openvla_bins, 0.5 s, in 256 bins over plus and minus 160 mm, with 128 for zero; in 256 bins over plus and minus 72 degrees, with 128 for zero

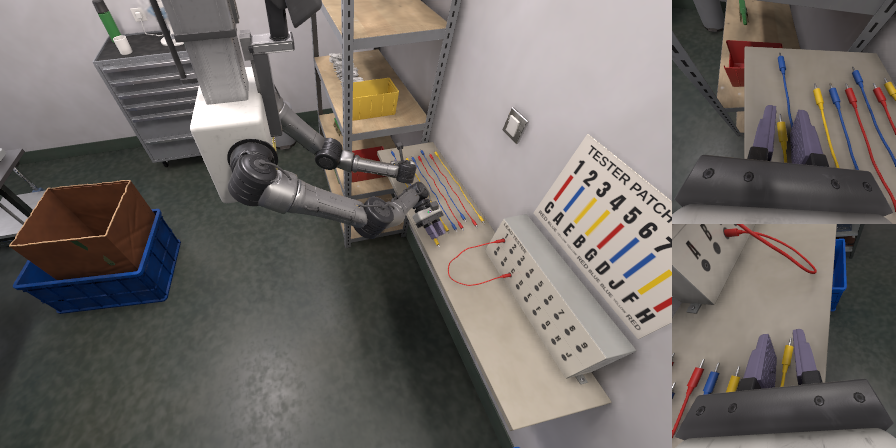R 382 37 1193, 44 89 -14, -87 39 -29, 23. L 290 -275 1456, 1 -39 92, 100 -1 -2, 21. Base. Camera 1004, -3 -64 -77

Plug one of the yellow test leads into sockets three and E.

130 132 133 128 128 128 62 130 131 132 128 128 127 56 128 128 128
